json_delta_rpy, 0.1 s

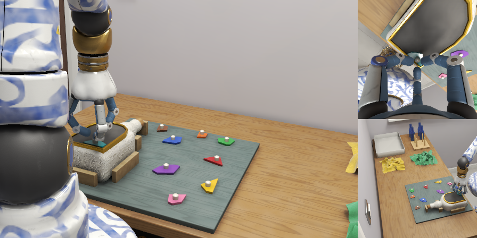R 311 239 109, -1 0 -100, 65 -76 -1, 17, tips 0 -17 132, 14 8 132, -14 8 132. Base. Camera -115 -420 456, 67 65 -36, 71 -70 5

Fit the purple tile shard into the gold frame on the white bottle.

{"arm": {"position": {"x": -0.2, "y": -0.1, "z": 4.6}, "grip": 0.13}}
